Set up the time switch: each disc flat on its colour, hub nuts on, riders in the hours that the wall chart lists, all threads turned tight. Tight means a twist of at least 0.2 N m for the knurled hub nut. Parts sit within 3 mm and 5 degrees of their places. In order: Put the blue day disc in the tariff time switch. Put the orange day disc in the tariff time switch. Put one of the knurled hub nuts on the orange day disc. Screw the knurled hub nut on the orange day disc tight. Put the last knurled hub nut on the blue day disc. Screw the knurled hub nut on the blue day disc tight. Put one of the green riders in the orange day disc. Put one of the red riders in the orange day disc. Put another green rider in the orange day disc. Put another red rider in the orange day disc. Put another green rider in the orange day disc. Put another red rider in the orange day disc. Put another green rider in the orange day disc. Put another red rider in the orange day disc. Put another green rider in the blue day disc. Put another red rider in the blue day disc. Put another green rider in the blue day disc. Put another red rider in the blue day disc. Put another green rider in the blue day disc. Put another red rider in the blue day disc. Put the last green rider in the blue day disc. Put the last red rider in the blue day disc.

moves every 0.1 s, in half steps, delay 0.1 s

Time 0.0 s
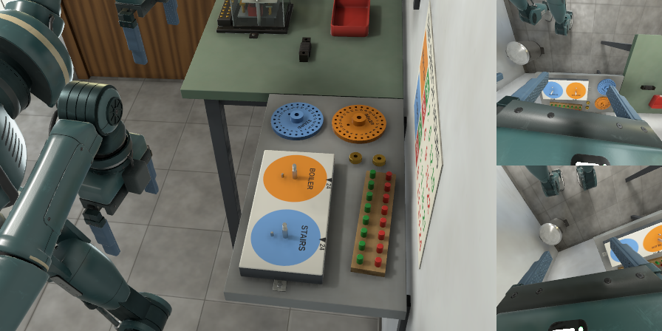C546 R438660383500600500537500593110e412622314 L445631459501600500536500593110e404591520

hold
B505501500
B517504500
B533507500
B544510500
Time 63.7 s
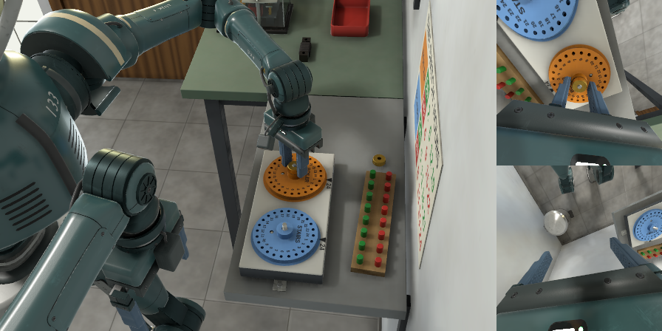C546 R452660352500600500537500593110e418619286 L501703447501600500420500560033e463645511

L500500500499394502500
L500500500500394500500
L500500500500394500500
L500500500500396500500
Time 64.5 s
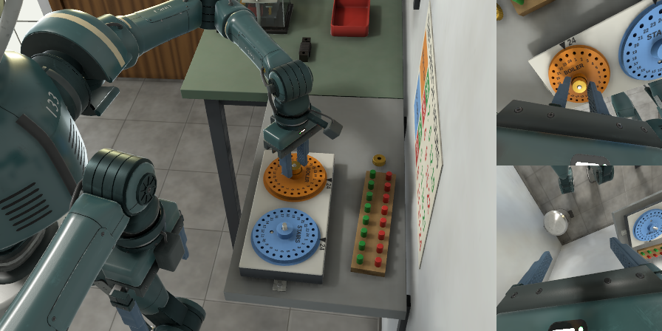C546 R452660352500600500537500593110e418619286 L501703447500600500443500418033e462646511

L500500500500394500500
L500500500502394501500e503496499
L500500500502394501500
L500500500500394500500
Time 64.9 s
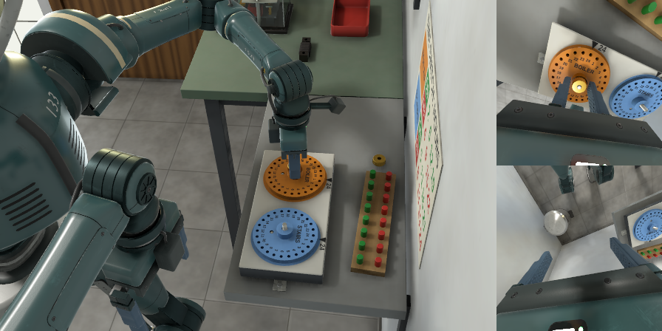C546 R452660352500600500537500593110e418618286 L501703447500600500509500400033e462646511

L500500500500394500500
L500500500500394500500
L500500500500394500500
L500500500500394500500
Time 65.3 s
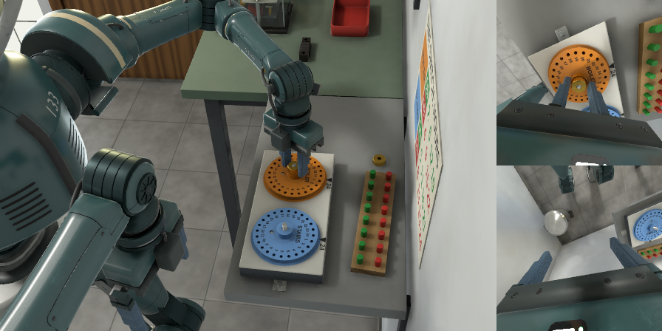C546 R452660352500600500537500593110e418618286 L501704447500600500578500438033e462647511

L500500500500396500500
L500500500500402500500
L500500500500438500500
hold
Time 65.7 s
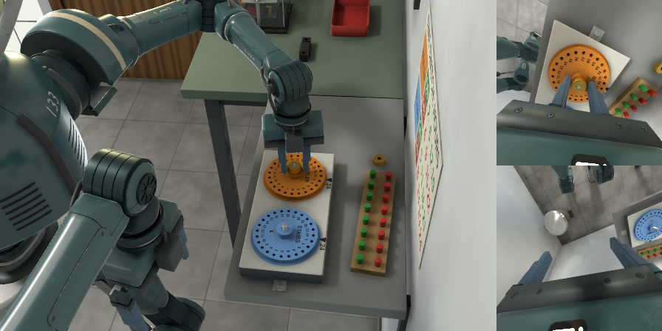C546 R452660352500600500537500593110e418618286 L501703447501600500599499517033e462648511

hold
L500500500500500500480
hold
hold
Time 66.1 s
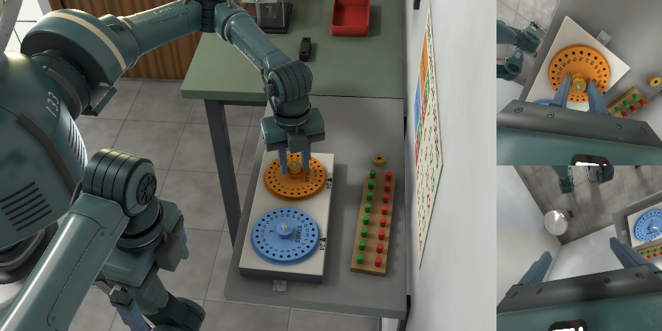C546 R452660352500600500537500593110e418618286 L501703447500600500598500520028e462648511

hold
hold
hold
L500500500500522500500
L500500500500544500500
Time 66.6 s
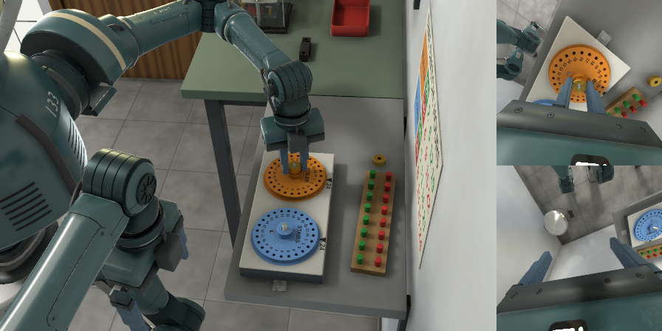C546 R452660352500600500537500593110e418618286 L501703447500600500598500518026e462648511

L500500500500496500500
hold
hold
hold
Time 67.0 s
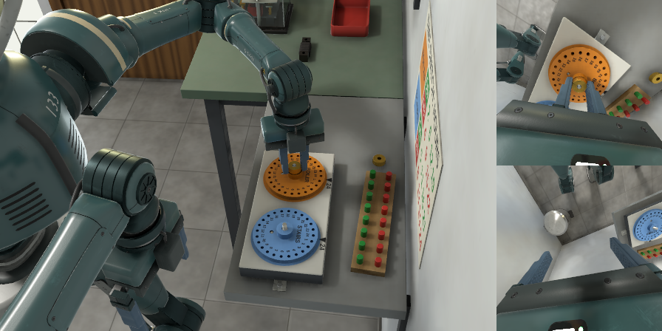C546 R452660352500600500537500593110e418618286 L501703447500600500599500516026e462648511

hold
L500500500500512500500
L500500500500524500500
L500500500500530500500
L500500500500528500500
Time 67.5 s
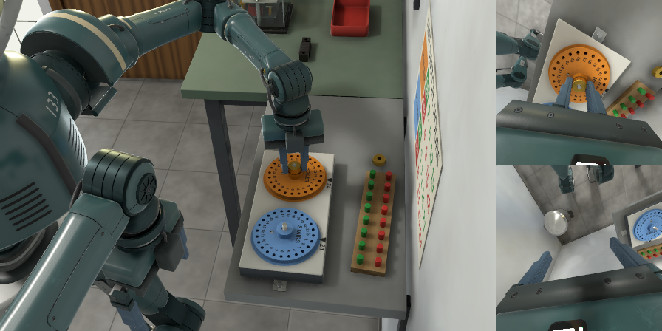C546 R452660352500600500537500593110e418618286 L501703447500600500600500502026e462648511

L500500500500518500500
hold
hold
L500500500500516500500
